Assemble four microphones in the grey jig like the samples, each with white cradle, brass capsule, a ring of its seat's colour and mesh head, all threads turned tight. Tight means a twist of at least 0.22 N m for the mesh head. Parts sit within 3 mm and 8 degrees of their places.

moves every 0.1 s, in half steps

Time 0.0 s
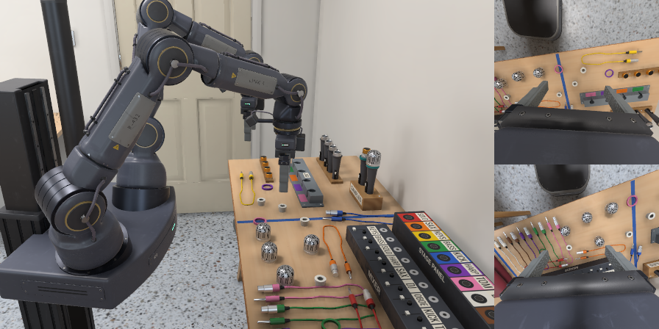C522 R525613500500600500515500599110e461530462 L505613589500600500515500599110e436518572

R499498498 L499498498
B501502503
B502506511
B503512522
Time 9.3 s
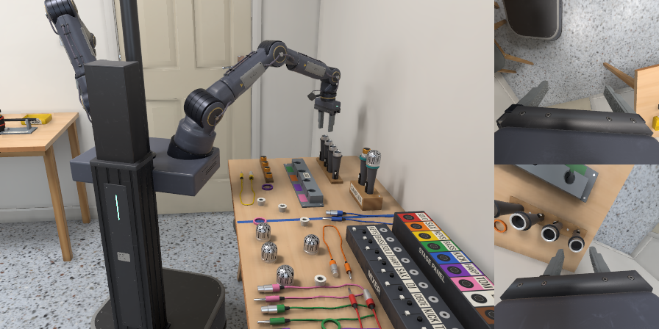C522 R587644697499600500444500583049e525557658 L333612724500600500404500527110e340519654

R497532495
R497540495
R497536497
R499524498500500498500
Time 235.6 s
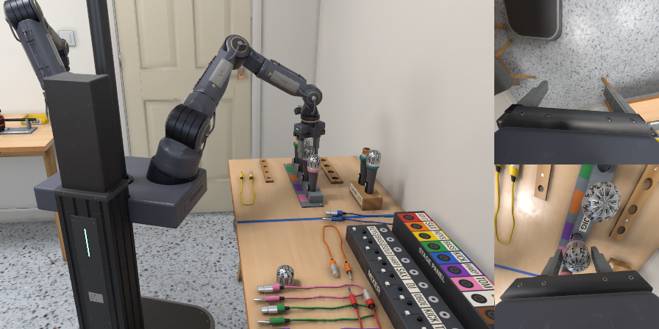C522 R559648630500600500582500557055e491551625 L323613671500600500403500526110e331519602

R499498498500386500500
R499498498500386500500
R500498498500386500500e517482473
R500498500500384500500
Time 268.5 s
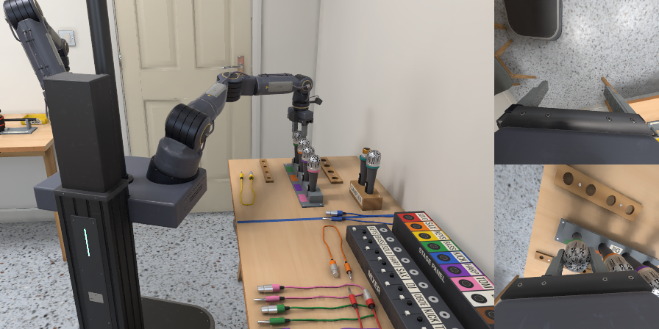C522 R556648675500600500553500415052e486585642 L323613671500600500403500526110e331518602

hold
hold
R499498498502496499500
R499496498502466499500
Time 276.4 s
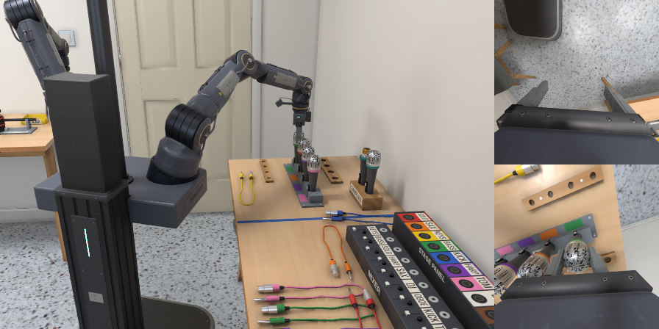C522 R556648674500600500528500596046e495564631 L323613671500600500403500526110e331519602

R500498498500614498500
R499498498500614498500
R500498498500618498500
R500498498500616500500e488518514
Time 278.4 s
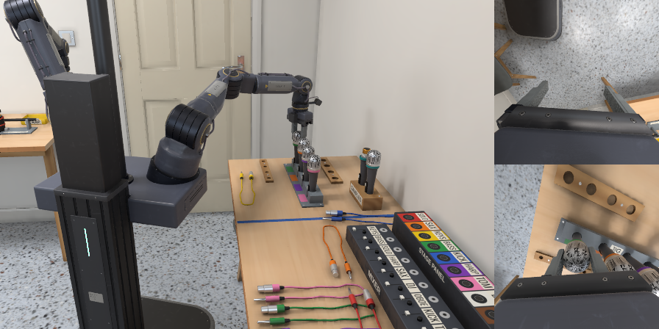C522 R556648675500600500553500416046e485582642 L323613671500600500403500526110e331518602

hold
R499498498500500500510
hold
hold
hold
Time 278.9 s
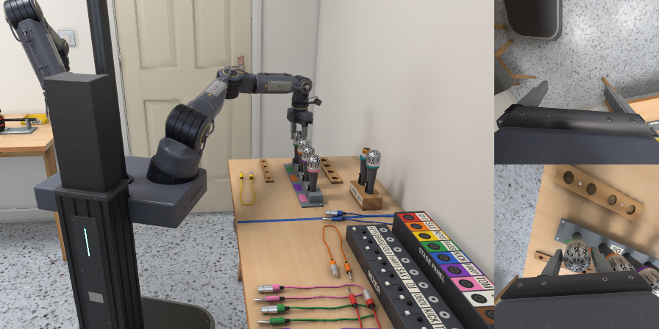C522 R556648675500600500553500416056e485581642 L323613671500600500403500526110e331518602

hold
hold
R500498498500482500500
R500498498500446500500
R500498498500414500500e502498499
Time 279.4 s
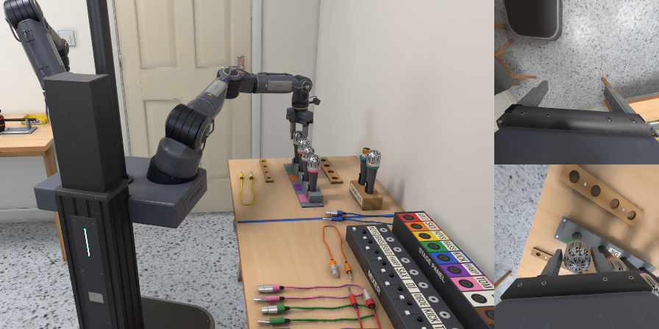C522 R556648675500600500567500426056e485581642 L323613671500600500403500526110e331518602

R500500498500396500500
R500500498500388500500
R500498498500386500500e503494497
R499496498500384500500
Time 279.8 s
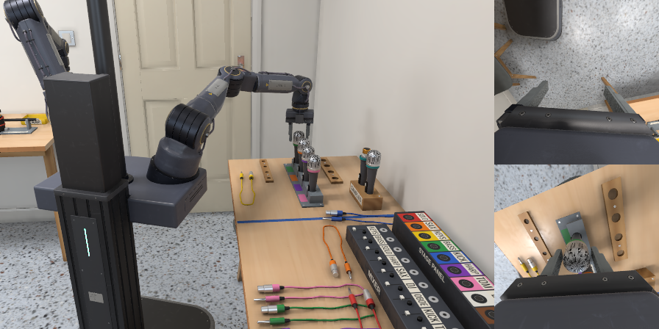C522 R556648675500600500600500495056e486579641 L323613671500600500403500526110e331518602

R499498498500386500500
R500498498500386500500e507494498
R500500498500386500500
R499500498500384500500
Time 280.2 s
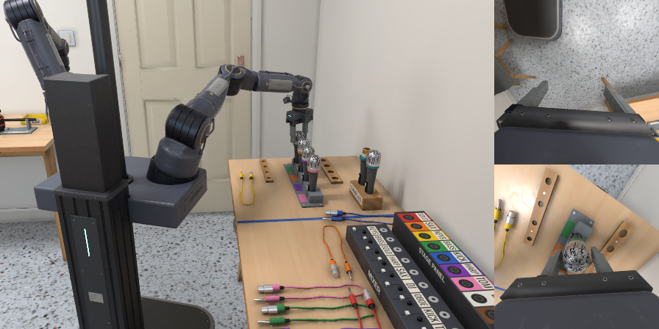C522 R556649675500600500571500570056e486578640 L323613671500600500403500526110e331518602

R499498498500384500500e507488496
R499498498500384500500
R500498498500384500500e507494496
R500498498500384500500
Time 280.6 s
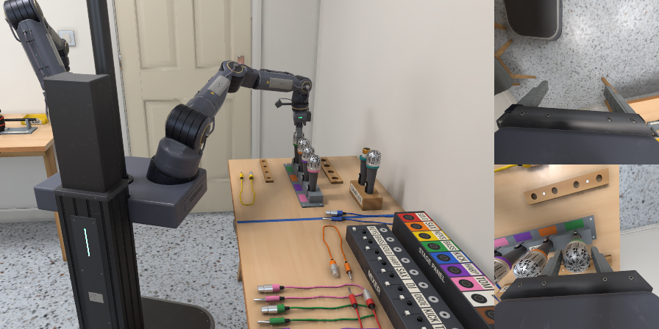C522 R556648675501600500495500600056e487575639 L323613671500600500403500526110e331519602

R499498498500384500500e507494498
R499498498500386500500
R500498498500384500500
R500498498500382500500e510490492
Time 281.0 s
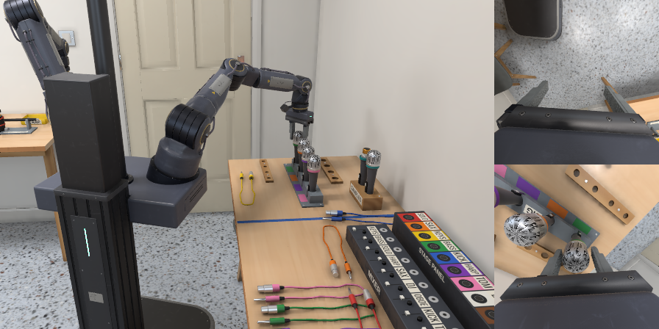C522 R556648675500600500423500564056e489572638 L323613671500600500403500526110e331518602

R501498496500384500500
R499500498500386500500
R500498498500384500500e508494494
R498498500500384500500
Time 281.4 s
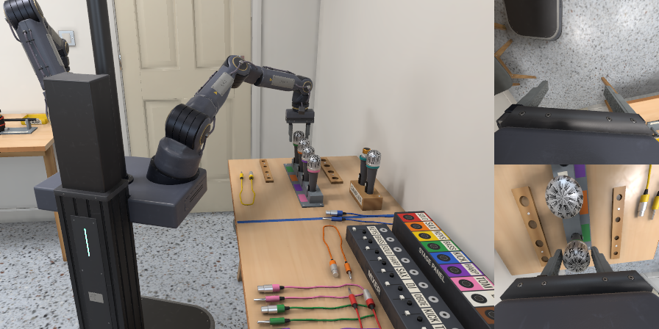C522 R556648675500600500401500487056e490570636 L323613671500600500403500526110e331519602

R499498498500382500500
R499498498500386500500
R500498498500384498500e510492494
R500500498500384498500
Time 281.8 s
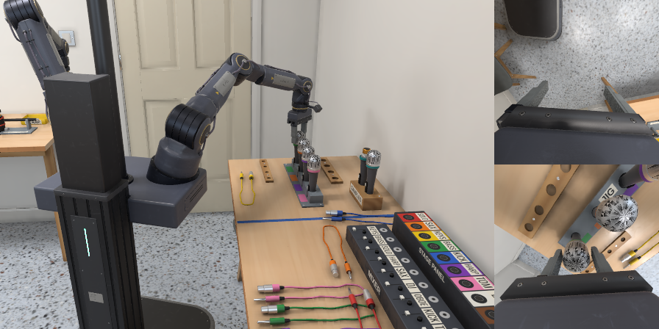C522 R556648675500600500444500417056e492567634 L323613671500600500403500526110e331519602

R500498498500384500500
R500498498500386500500e513492491
R499498498500386500500
R499498498500402500500
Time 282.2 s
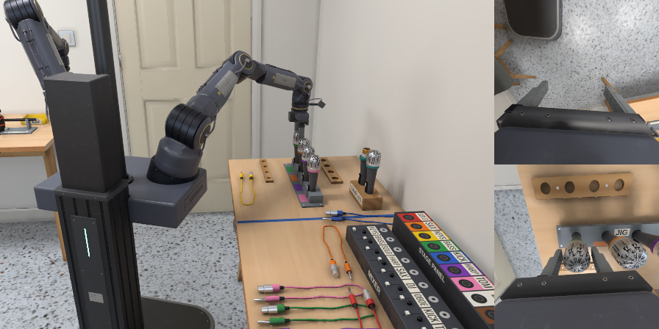C522 R556649675500600500523500403056e494565632 L323612671500600500403500526110e331518602

R499500496500430500500e533482473
R499502498500454500500e555476452
R500498498502462500500e568478438
R500496500502464500500e571490437
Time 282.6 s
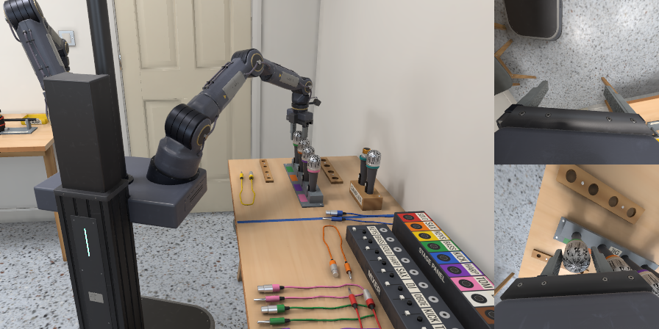C522 R556649674500600500561500420056e504560623 L323613671500600500403500526110e331519602

R498496500500474500500e552500455
R500496502
R498498501500496500500
R498498500500498500477
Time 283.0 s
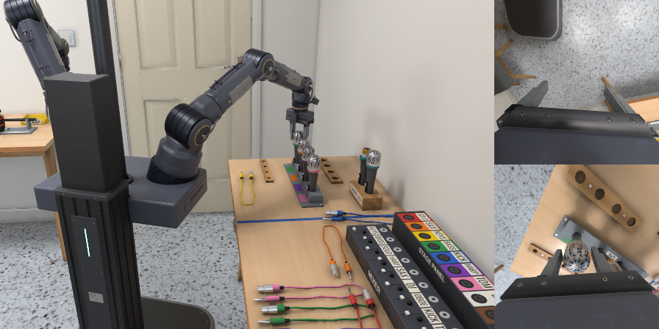C522 R556649675500600500570500428056e511560618 L323612671500600500403500526110e331518602

R499498498
hold
hold
hold
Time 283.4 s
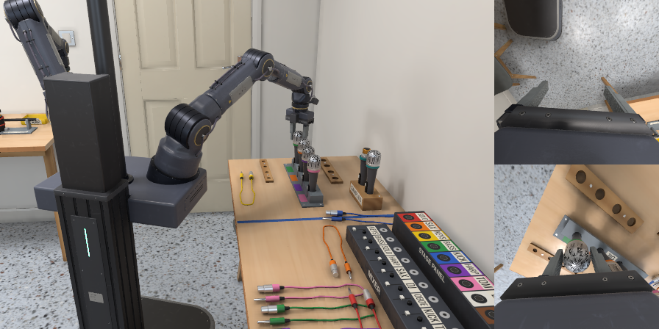C522 R556648675500600500570500429046e511560617 L323613671500600500403500526110e331518602

hold
hold
hold
R499498498500530500500
R499498498500560500500
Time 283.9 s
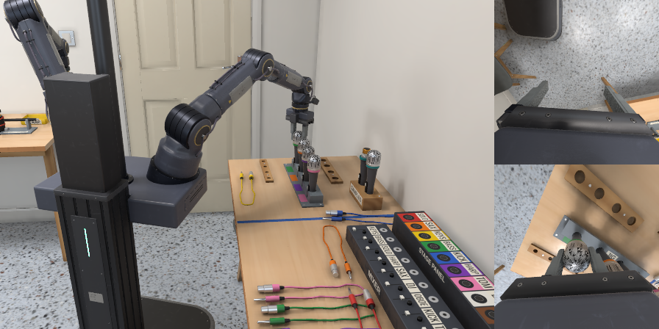C522 R556648675500600500564500424045e510560618 L323612671500600500403500526110e331518602

R499498498500588500500
R499498498500604500500
R498498500500614500500
R498498500500614500500
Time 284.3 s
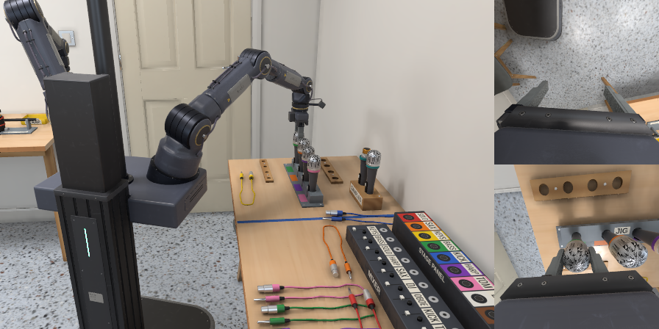C522 R556648674500600500499500400045e508560620 L323612671500600500403500526110e331518602

R498498500500616500500
R499498498500618500500
R499498498500614500500e481504518
R499498498500616500500
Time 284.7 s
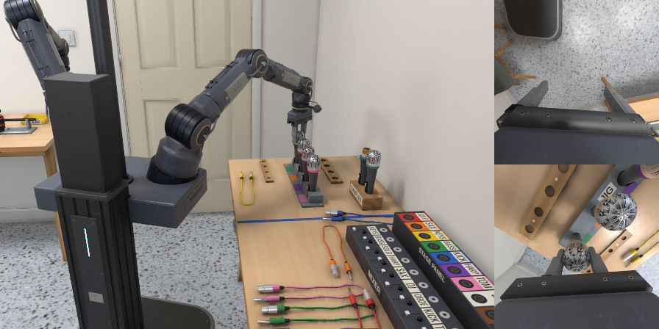C522 R556649674500600500425500434045e505560623 L323612671500600500403500526110e331518602

R498498500500616500500
R499498498500616500500
R500498498500616500500
R500500498500614500500
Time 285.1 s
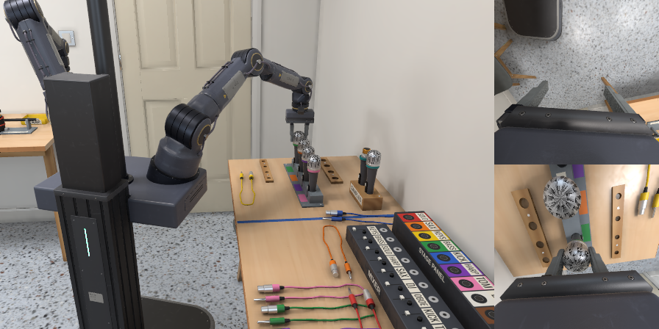C522 R556649674500600500401500510045e502561625 L323612671500600500403500526110e331518602

R500500498500616500500e481512518
R499500498500616500500
R498500500500618500500
R499500498500616500500
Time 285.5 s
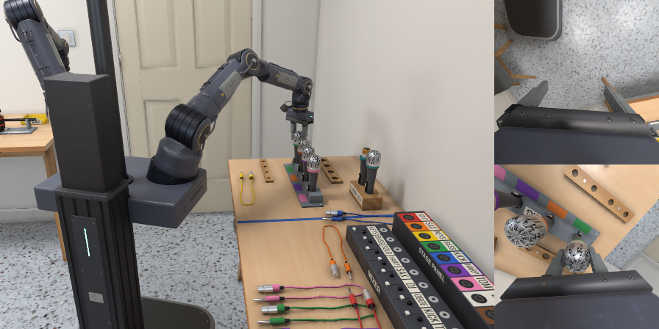C522 R556649675500600500441500581045e498562628 L323613671500600500403500526110e331519602

R500500498500616500500
R500500498500614500500
R499500498500614500500
R499500498500616500500e484514517
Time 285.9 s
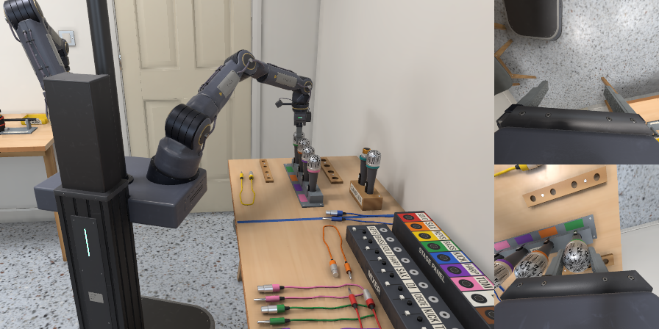C522 R556649675500600500521500598045e496564631 L323613671500600500403500526110e331519602

R499500498500616500500
R500500498500616500500
R500500498500616500500
R500500498500618500500
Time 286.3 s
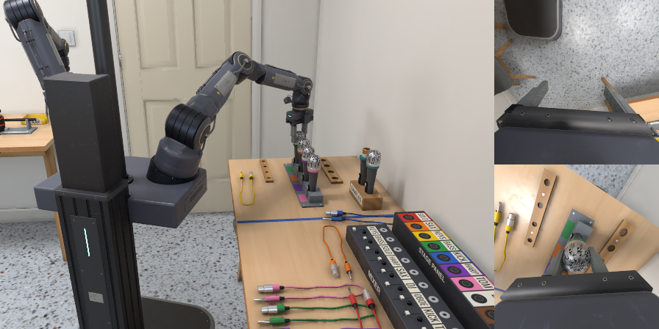C522 R556649675500600500586500551045e493566633 L323613671500600500403500526110e331518602

R499500498500618500500
R499500498500612500500e487518513
R499500498500596500500
R499500498500580500500
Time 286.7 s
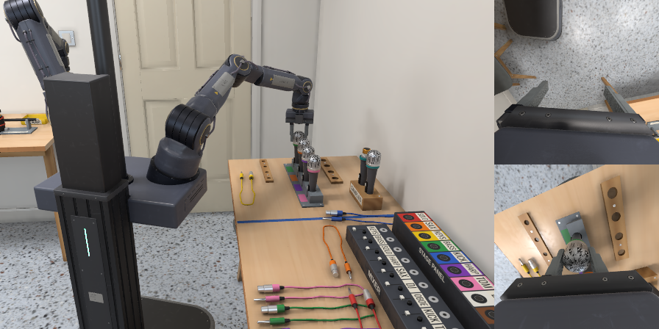C522 R556649675500600500597500475045e491569636 L323613671500600500403500526110e331519602

R499500498500560500500
R499500498500546500500
R500500498500542500500
R500500500500540500500
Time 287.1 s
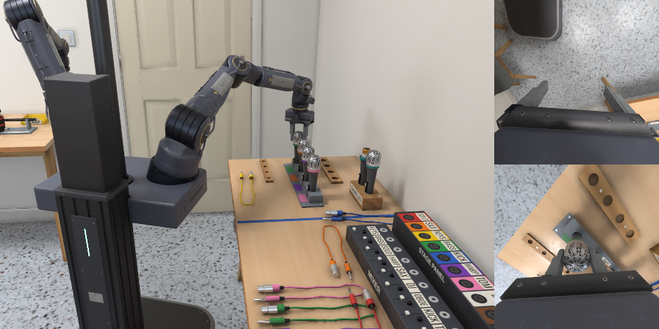C522 R556649674500600500582500442045e490570636 L323612671500600500403500526110e331519601

R500500498500526500500
hold
hold
R500498498500496500500
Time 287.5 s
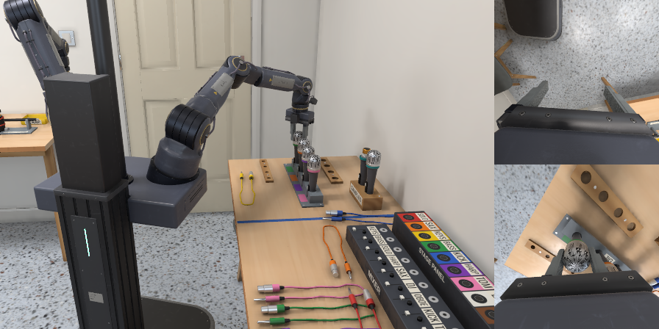C522 R556649675500600500576500435045e490570636 L323613671500600500403500526110e331519602

R502496499500490500515
R502496499500492500500
hold
hold
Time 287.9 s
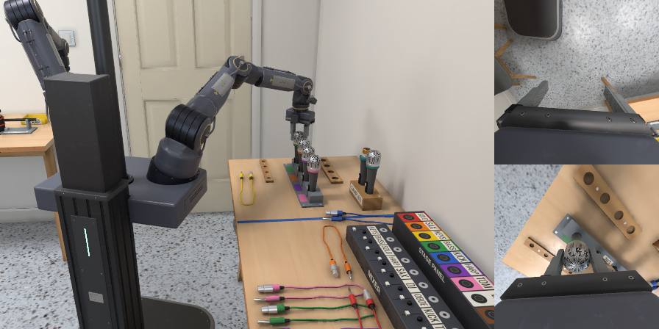C522 R556649675500600500579500439054e491570636 L323612671500600500403500526110e331519601

hold
hold
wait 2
R499482498
R499462498500498500500
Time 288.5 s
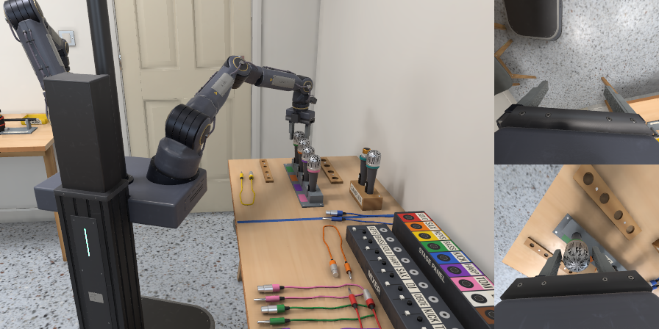C522 R556647675500600500579500438060e491570636 L323613671500600500403500526110e331519602

R500432498500490500500
R499410498500476500500
R490396498500454500500e492454482
R476398496500432500540e481450483
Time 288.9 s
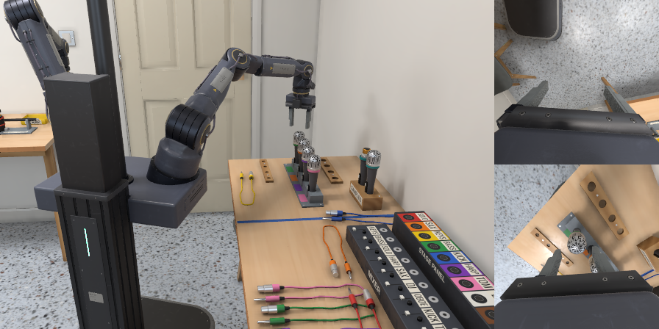C522 R556630675500600500589500453060e490561633 L323612671500600500403500526110e331519602

R446422493500422500540e454438485
R416450488500420500540e428428483
R398470488500422500540e417428478
R402482487500428500529e426438474
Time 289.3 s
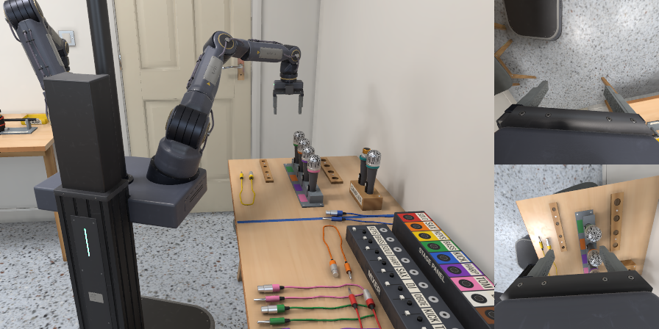C522 R540618673501600500600499508095e477547629 L323613671500600500403500526110e331519602

R424490490500444502500
R450492492500462502500
R477498494498482500500
R493498496
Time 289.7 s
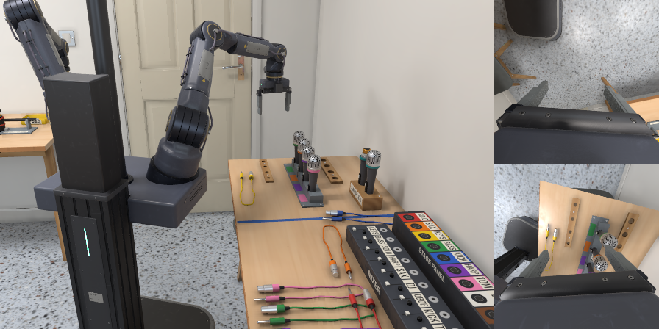C522 R529617672500600500593500538110e468540625 L323613671500600500403500526110e331519602

R500498498500500500500
hold
hold
hold
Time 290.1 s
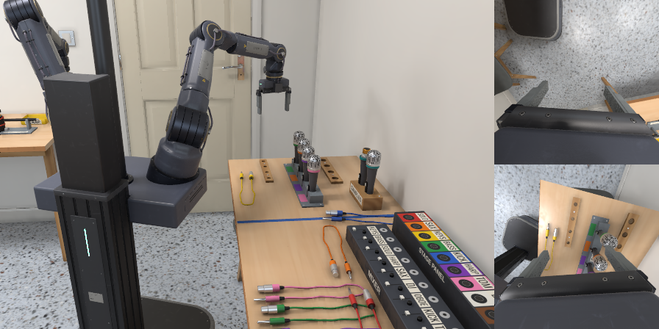C522 R529617672500600500593500538110e468540625 L323613671500600500403500526110e331519602

hold
hold
hold
hold
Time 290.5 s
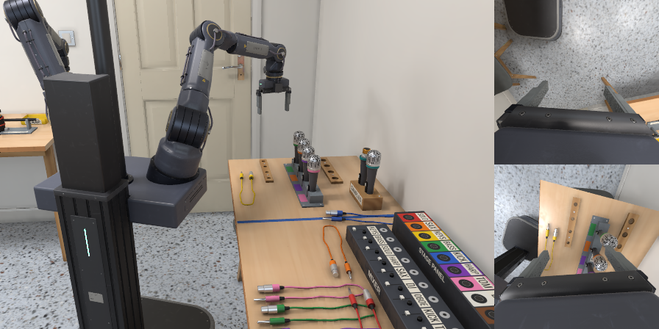C522 R529617672500600500593500538110e468540625 L323613671500600500403500526110e331519602

hold
hold
hold
hold
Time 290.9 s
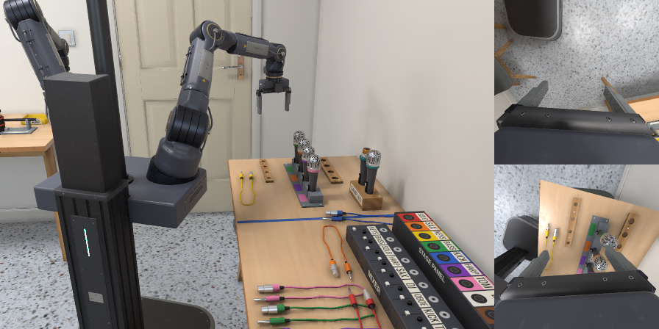C522 R529617672500600500593500538110e468540625 L323613671500600500403500526110e331519602

done
